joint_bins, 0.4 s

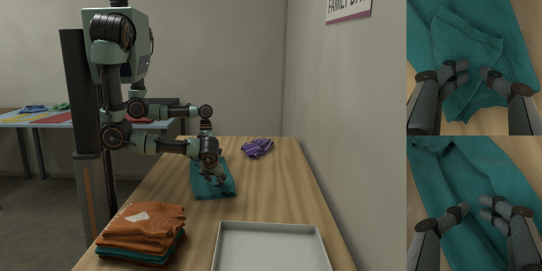R joints -9 -4 92 36 -80 20, 378 -66 34, 7 63 -77, 90 -37 -22, 12, tips 0 -15 145, 12 14 146, -12 14 146. L joints -11 -1 101 13 -90 -29, 357 173 27, 0 -25 -97, -88 46 -12, 14, tips 0 16 145, 12 -15 147, -12 -15 147. Torso joints 856. Base. Camera 344 -1243 565, 0 96 -28, 100 -1 -3

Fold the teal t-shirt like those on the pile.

134 129 118 131 132 109 29 128 128 128 128 128 128 128 128 128 121 132 130 140 136 141 28 128 128 128 128 128 128 128 128 128 128 128 128 128
